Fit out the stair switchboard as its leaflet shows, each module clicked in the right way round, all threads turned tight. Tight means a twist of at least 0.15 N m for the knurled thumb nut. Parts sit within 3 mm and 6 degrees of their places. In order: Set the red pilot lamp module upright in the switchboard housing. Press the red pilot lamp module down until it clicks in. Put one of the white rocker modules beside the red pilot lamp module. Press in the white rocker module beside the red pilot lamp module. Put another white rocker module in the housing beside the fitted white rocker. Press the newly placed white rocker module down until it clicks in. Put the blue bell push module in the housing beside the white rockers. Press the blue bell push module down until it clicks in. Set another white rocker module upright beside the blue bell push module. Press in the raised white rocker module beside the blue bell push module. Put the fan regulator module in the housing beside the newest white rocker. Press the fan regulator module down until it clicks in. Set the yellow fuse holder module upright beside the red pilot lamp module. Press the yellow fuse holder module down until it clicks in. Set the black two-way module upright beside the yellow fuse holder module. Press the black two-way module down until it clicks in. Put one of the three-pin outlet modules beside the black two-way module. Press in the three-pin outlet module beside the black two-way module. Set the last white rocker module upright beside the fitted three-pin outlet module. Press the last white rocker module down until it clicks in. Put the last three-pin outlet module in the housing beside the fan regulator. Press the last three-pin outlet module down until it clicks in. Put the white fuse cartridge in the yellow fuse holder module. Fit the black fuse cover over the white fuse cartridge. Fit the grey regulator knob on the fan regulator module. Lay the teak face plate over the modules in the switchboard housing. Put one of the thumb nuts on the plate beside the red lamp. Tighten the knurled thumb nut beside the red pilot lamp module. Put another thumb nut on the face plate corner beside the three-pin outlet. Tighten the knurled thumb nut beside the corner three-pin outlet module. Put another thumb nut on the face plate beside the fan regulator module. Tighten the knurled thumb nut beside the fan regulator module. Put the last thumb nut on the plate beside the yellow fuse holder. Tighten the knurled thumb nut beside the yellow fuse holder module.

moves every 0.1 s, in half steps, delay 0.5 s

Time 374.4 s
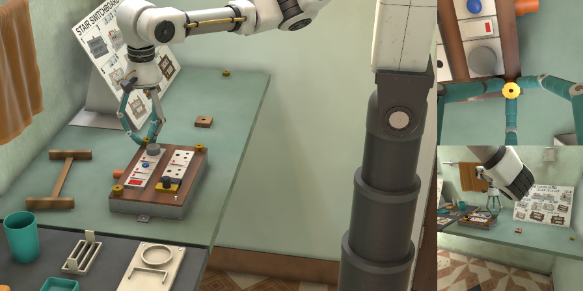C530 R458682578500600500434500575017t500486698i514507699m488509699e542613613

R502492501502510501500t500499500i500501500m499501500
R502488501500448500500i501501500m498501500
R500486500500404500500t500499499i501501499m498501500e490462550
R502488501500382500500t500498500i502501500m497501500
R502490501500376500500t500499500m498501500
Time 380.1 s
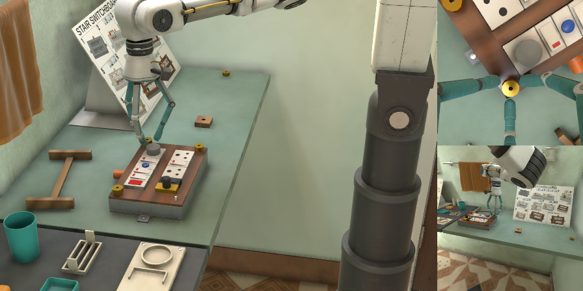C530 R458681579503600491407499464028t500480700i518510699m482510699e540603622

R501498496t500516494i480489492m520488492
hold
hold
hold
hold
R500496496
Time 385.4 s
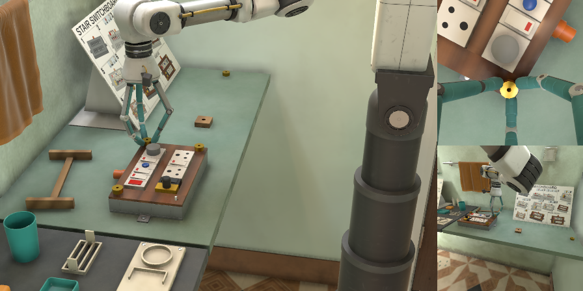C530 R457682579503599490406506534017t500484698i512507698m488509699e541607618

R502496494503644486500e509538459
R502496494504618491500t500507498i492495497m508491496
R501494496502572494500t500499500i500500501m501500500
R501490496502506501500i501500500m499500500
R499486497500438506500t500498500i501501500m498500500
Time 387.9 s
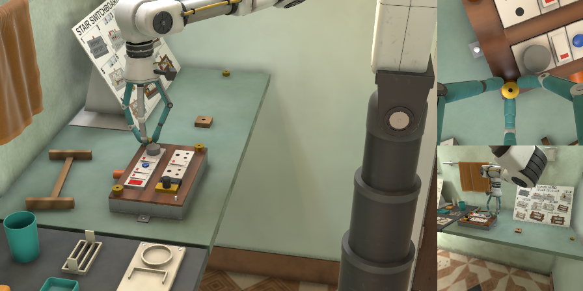C530 R458682579503600490412498453020t500484700i515508699m485509700e540603622

R501496496503592493500
R501496496504624489500
R501498496503638486500
R501498496503642486500t500511497i486494495m515490494
R501498498503642486500t500512496i484493494m517488493
R501496496505642487500t500514495i482492493m519487492e512532475
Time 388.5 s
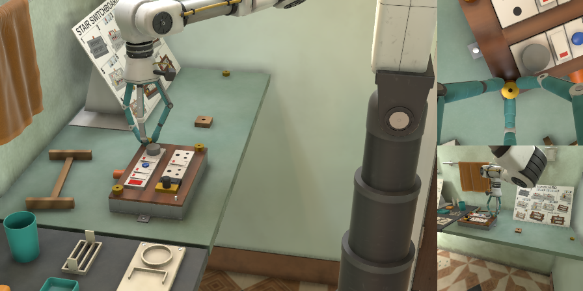C530 R458682579503600490408499460017t500485699i513507699m487508699e540603621

R501496498505642487500t500515495i481491493m520486492
R503496499505642487500
R503496499505642487500m520487491
R503498499505642487500
R503498499505636487500t500511496i486493495m515490494e509534460
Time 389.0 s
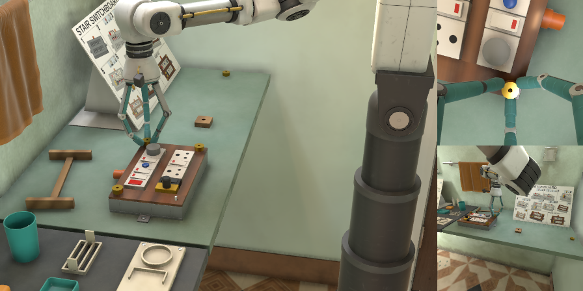C530 R458682579503599490411507545017t500486699i513507698m487508699e542610617

R503496499504596491500t500504499i495498499m505496499
R502492501501542496500t500499500i500501500m499500500
R502490501499470504500t500499500i501501500m499500500
R502486501499412508500t500499500i501501500m498501500
R501486498498376512500t500499500i501501500m498501500
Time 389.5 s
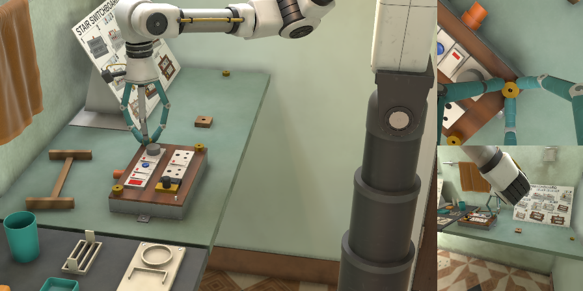C530 R458682578503599490507509599017t500486699i513507698m487508699e544618609

R501488498498364512500t500497500i502502500m497502500
R501494498495360513500i502501500
R503496499495360513500i502501500e491456541
R503498499495358513500t500499500
R501498496495358513500t500499500
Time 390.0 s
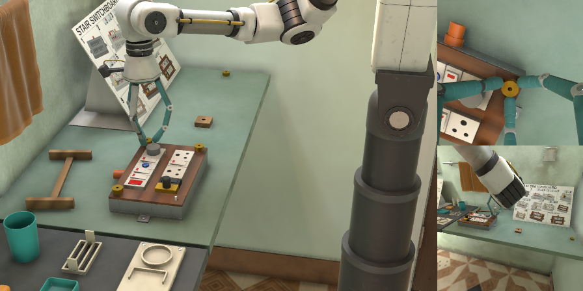C530 R458681579503599490534508594021t500483699i515508699m485508700e544619608

R501500496497358514500t500499500
R501502496497360514500
R503504497497360514500i501501501
R501504498496366511500t500502501i499499501m503498500
R501506496497406507500t500504500i497498500m505497499
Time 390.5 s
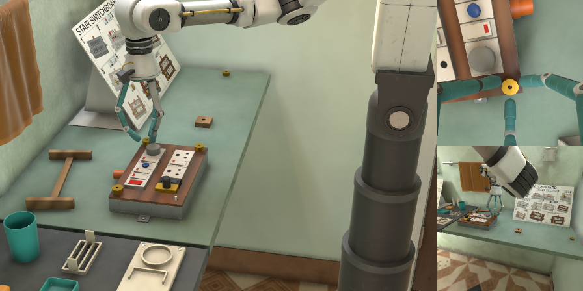C530 R458680579503600491430508571028t500480699i518510699m482510700e542610616

R501506496499450504500t500505500i495497500m505497500
Rt500505500i495498500
Rt500504498i495497498m505497498
Rt500508497i490494496m511493495
Rt500510496i487492494m515491493
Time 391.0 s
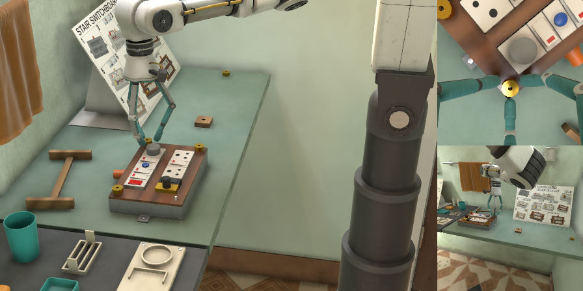C530 R458681579502600491403500475028t500479700i518510700m483510700e540603621

hold
Ri488494495m514492495
Rm513492495
R501496496500508500500
R501496496501548496500
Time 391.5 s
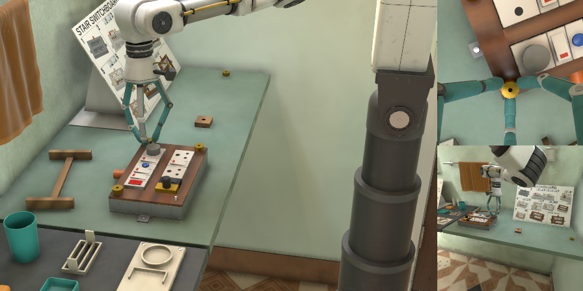C530 R458682579503599490411498454019t500484699i514508699m486508699e540602621

R501496496503592493500e505516491
R501496496504624489500
R501498496505636487500
R501496496503640486500t500510497i487494495m514490494
R501496496502642488500t500512496i485492494m516489493
R503496497504642489500t500514495i483491493m519488492e511532476
R503496497505642487500i482490493m520488492
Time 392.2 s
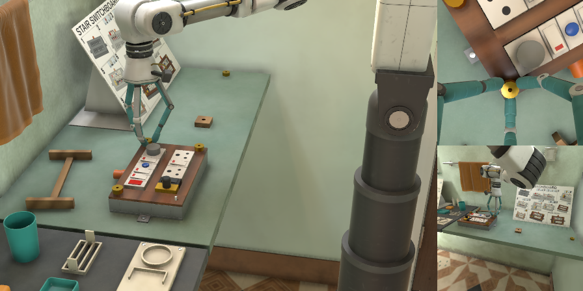C530 R458682579503600490403500476018t500485699i513507699m487508699e540604621

R501496496505642487500t500514495
R501496496503642486500i482491493m519487492
R501496496503640486500
R503496497504632489500t500510497i486493495m515490494e509534460
R503494499504594491500t500503499i495497499m505497498
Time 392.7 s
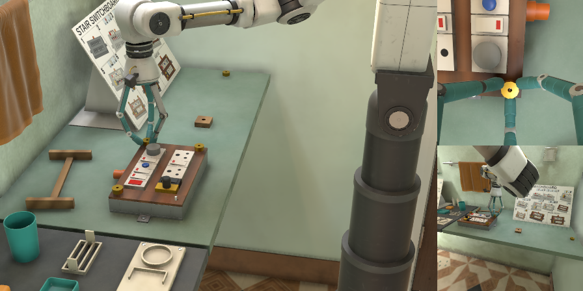C530 R458682579503599490430509571017t500485699i513507698m487508699e543611616

R502492501501542496500t500499500i501500500m499500500
R500490500499472502500t500499500i501501500m499501500
R500486500499414508500t500499500i501501500m498501500
R501486498498378512500t500498500i501501500m498501500
R503490499497364514500
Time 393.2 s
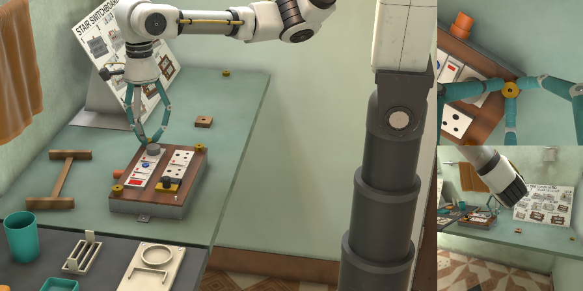C530 R458682579503599490518509598017t500485698i513507698m487508699e544619607

R503494499495362513500t500498500i502501500m498501500e491456546
R503496499496362511500t500498500i502501500m498501500
R501496498496362511500i502501500
R501498496495362513500m498500500
R501500498495362513500t500499500m499500500
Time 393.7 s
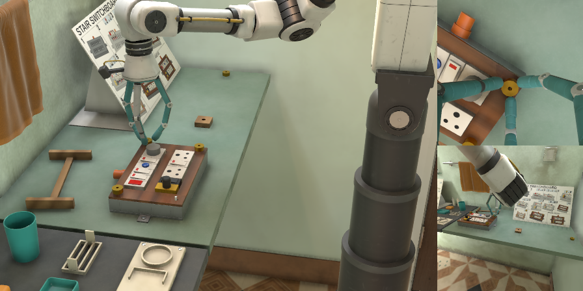C530 R457680579503600491507509599022t500483699i515508699m485510699e544617609

R503502499497360514500
R503504497497360514500i500501500
R501504496498368512500t500501501i499500501m502499501
R501506496497408507500t500503500i497499500m504498500
R501506496499452504500t500504500i496498500m504497500
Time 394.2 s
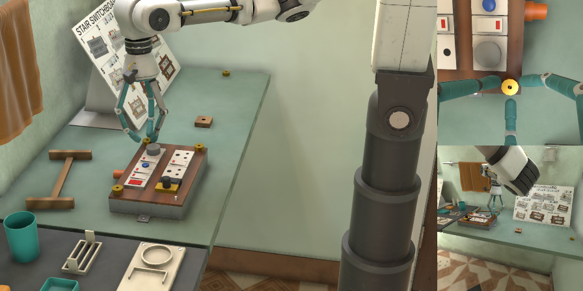C530 R458680579503600491418508556028t500480699i518510699m482511699e542609617

Rt500505500i496498500m505497500
Ri497498500m503498500
Rt500502499i498498499m504498498
Rt500507497i491494496m511494495
Rt500512496i485491494m517490493
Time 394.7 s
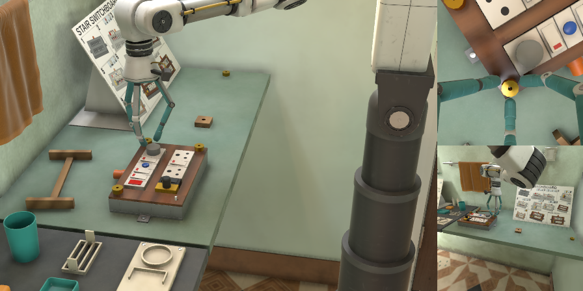C530 R458681579503600491407499464026t500480699i517510699m483510700e540603621

Rt500510497i487492495m515492495
R503498497501524498500m514492495
R501498496502568494500e504508495
R501498496502608490500
R501498496502630488500t500510497i486494495m514490495
R503498497502638488500
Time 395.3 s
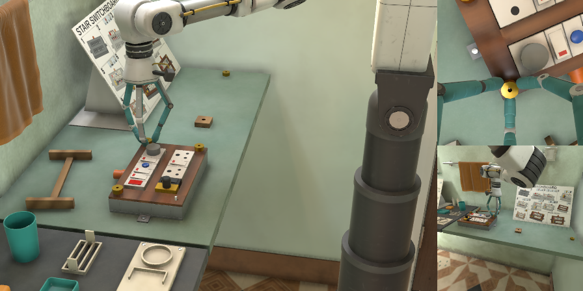C530 R458682579503600491409499458018t500484699i513508699m486508699e540603621

R503496497505640487500t500512496i483493494m516489493
R501496496505640487500t500513495i481492493m518487492
R501498496505638487500t500514495i480491492m519486492
R501498496503638486500e509534471
R503496497502640488500t500513495
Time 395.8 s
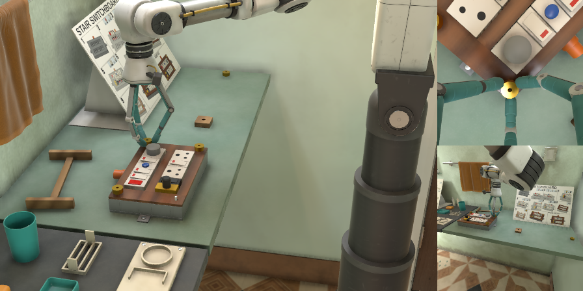C530 R458682579503600490400503498018t500485699i513507698m487508699e541606619

R501496496505640487500
R503496497505640487500
R501496496504614489500t500507498i490496497m509493496e505528465
R503494499502570494500t500501500i499500500m499500500
R502490501500506500500t500499500i501500500m499500500
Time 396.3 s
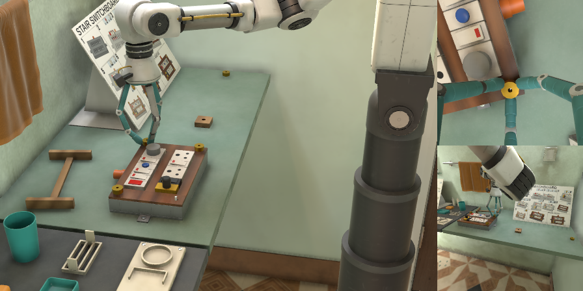C530 R458682579503600491448510585017t500485698i513507698m487508699e543614613

R500488500498440506500t500499500i501501500m498501500
R500486500498394510500t500498500i501501500
R501488498498372512500t500498500i501501500m498501500
R501490498498366512500m498501500
R503494499496364511500t500498500i502501500m497501500
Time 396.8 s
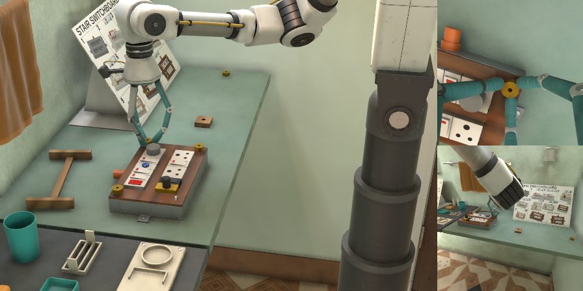C530 R458682579503600490545507589018t500485699i514507698m487509699e545620606

R503496499496364511500t500498501e491458540
R503498499495364513500t500498501i502501501
R501500498495364513500
R501502496495364513500
R501502498498364512500
